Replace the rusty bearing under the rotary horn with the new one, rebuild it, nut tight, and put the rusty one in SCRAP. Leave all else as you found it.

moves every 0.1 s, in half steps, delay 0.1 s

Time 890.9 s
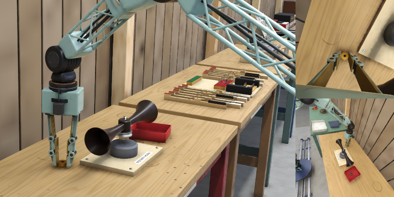C515 R438656631500600500600500490032e517505573

R528428513500486500500
R544420524498480500500
R559418531498476500500
R567420532498472498500
R573426534499472496500
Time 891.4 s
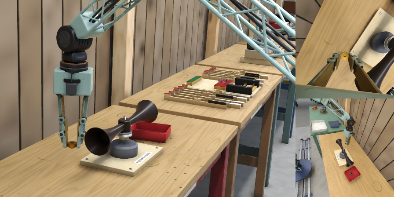C515 R448637637498600501600502507032e530489573

R576430538499472496500
R578434541498474498500
R580438539498474498500
R584442540501472496500
R586450544501472496500
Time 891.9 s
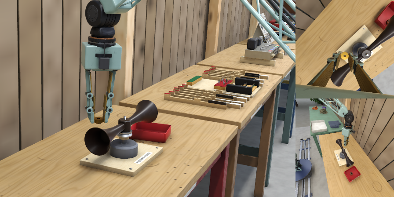C515 R470618647498600500594502533032e547475575

R578468541499478496500
R567488534498482498500
R543512522500488498500
R521526510
R504524503
